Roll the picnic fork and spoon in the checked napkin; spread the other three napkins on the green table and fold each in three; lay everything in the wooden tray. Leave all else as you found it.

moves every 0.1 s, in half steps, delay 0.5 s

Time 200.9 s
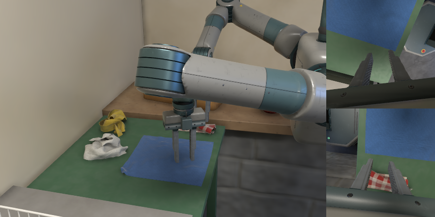C523 R536649565499600496404500530040e574545635 L515649490500600499599500514040e500548413

R521508488 L524508495500530500500e497502510
L514504498
hold
hold
hold
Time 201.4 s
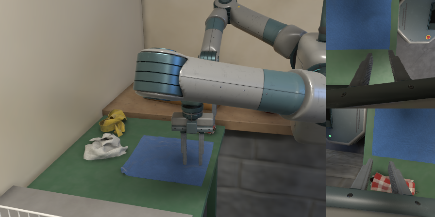C523 R542652562499600499404499528040e571546633 L521652489500600499598500482040e499550415

hold
hold
hold
R501500498 L501500498
hold
hold
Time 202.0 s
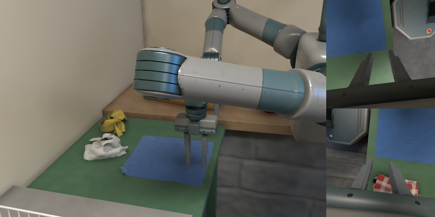C523 R544653561499600500404499528040e570546632 L524653489500600499596500472040e499550417

R502518497 L503516500
R503536492 L506534499
R506550489502500501500 L508550499
R507554488e470536487 L508554499500502503500
R507554488500500503500e474540491 L508554499
R507552488e480554497 L510550497
R506542492500500503500e488556506 L507542498
R504530495e494550508 L506530499
R501520498e498538506 L503522500
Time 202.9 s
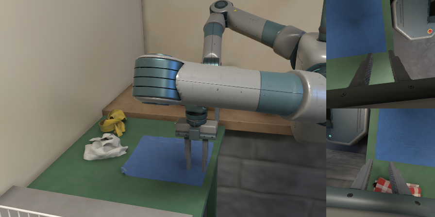C523 R544659560499600500404499528040e567550631 L524659489500600499596500472040e498554418

R501518498e498530503 L503518500
R501516498e497522500 L501516498
R503516500e497516500 L501516498
hold
hold
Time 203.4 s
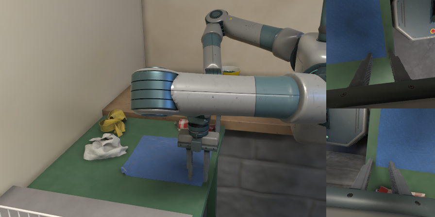C523 R545668558498600501404498528040e563560630 L525668489499600499596501471040e496561421

R501500498 L503500500
hold
hold
hold
R503500500
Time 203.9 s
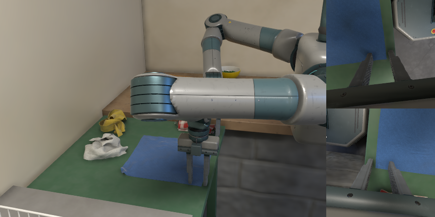C523 R545672558498600501404498528040e563564631 L525672489499600499596501471040e495564421

L501502498
R503502500
L501504498
L503504500
R501500498
R501502498
hold
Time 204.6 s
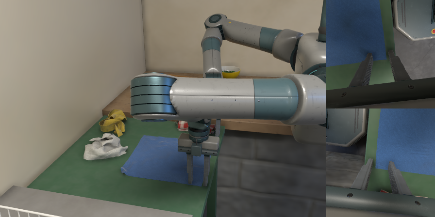C523 R545672558498600501404498528040e563564631 L525672489499600499596501471040e495565421

hold
hold
R501502498500500500460 L501504498500500500460
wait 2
R503502500 L503502500
hold
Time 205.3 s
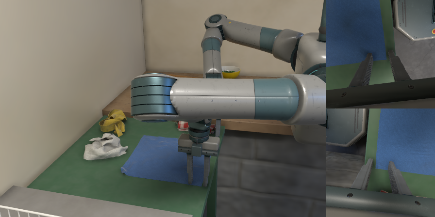C523 R545672558498600501404498528040e562565631 L525672489498600500596502471040e495565421

L503504500
hold
hold
hold
L501502498
hold
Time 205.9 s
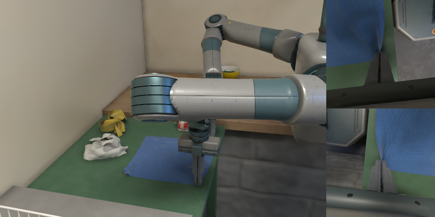C523 R545672558498600501404498528002e562565631 L525672489498600500596502471002e495565421

hold
L503504500
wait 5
R497486500497500490500 L496486499499500492500
R492470501495500484500 L489470502496498482500
R484454501492500477500 L482454504495498476500
R483448502494502475500 L482448507494498475500
R478452503494502475500 L480452507495500476500
R472460507492500477500 L473458510494500478500
R468466509491500478500 L468466509494500478500
R466468509493500480500 L466468512494500478500
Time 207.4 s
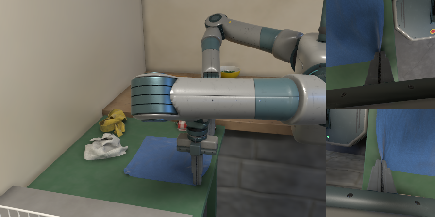C523 R545671558502600500404502528002e563563631 L524671489502600499596498471002e496564420

R464474511493500480500e484502485 L464474511494500478500e496506515
R460480510493500480500 L462480514494500478500
R459484511494500478500 L459484511493500480500
R458488513494500478500 L459488511493500480500
R458492513496500479500 L458492513494502481500
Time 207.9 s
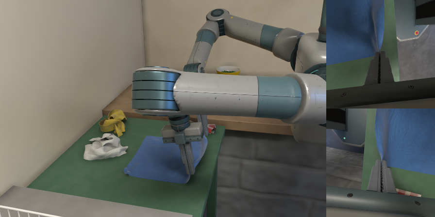C523 R538661560521598494406522528002e563559630 L518661491521598494594479473002e497560418

R459500511494500481500 L459500511494500481500
R459504511494500481500 L459504511494500481500
R459506511493500480500 L459508511493500480500
R460512513493500480500 L460512513494500478500
R464518511493500480500 L463518512494500478500
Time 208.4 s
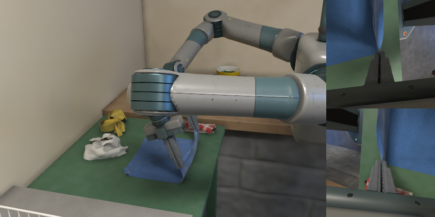C523 R530657562536593489411538527002e559561626 L509657494536593490589463474002e495563423

R466522512496500479500 L466522509493500480500
R468524509496498479500 L468524509494500481500
R471530508496498479500 L472530507494500481500
R477536508494500481500 L477536508494500481500
R481540506493500480500 L481542506493502480500
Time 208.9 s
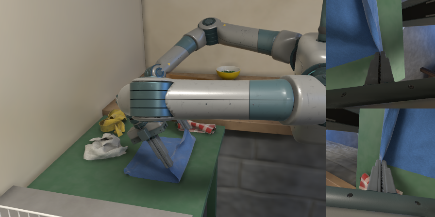C523 R520659565549586484418552525002e552569620 L500658496550585486582448476002e494571432

R484540505494500481500 L484540505494502481500
R490528503495500486500 L490528503495502486500
R497514500
L501502498498500499500
hold
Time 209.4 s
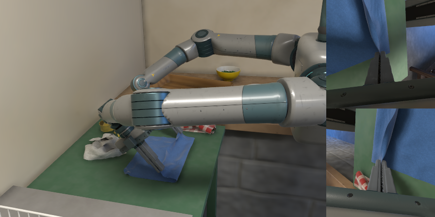C523 R514664567561577482426564522002e545579611 L494664498561577483574436478002e493580441

hold
hold
hold
R503494500500500500512 L504494498500500500512
R504490498 L506490499
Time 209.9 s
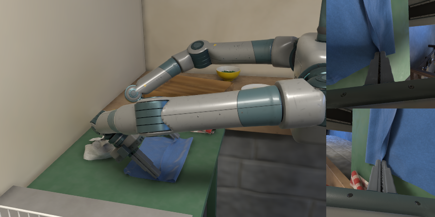C523 R512670568568570479432571520002e541587604 L491669499568570480567429480002e495589450

R503494500502500501500
hold
hold
hold
hold
